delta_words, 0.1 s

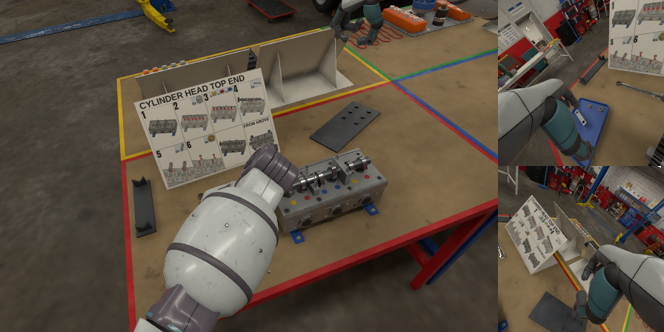R 256 387 799, 0 100 0, -74 0 67, 13, tips 24 35 134, 26 82 135, 9 55 92. L -111 626 385, 1 100 0, 100 -1 -9, 61, tips 21 -2 154, 21 -114 155, 8 -54 93. Base. Camera 752, -7 73 68, 100 9 0

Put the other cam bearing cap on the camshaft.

R right 0 open 1t500500500i500501500m500500500 L left 25 down 16 near 12 ccw 6 close 1t500501500i500500500m500500500 B500500500
